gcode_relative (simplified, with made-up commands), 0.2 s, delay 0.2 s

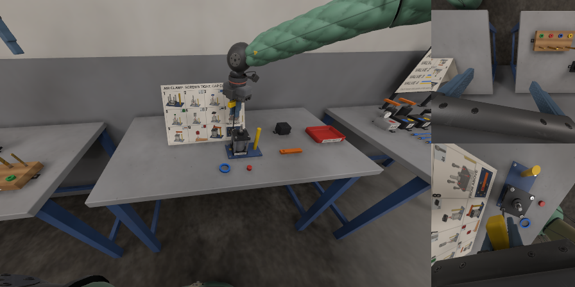R 708 -11 204, 0 0 -100, -66 -75 0, 17. L 546 656 448, 0 0 -100, 0 100 0, 110. Base. Camera 144 13 507, 76 8 -65, 10 -99 0

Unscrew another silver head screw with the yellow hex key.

T1 G91 G1 X-0.9 Y0.3 Z-1.4 A0.0 B0.1 C-10.1 S0.0
T2 G91 G1 X-0.2 Y0.5 Z-0.1
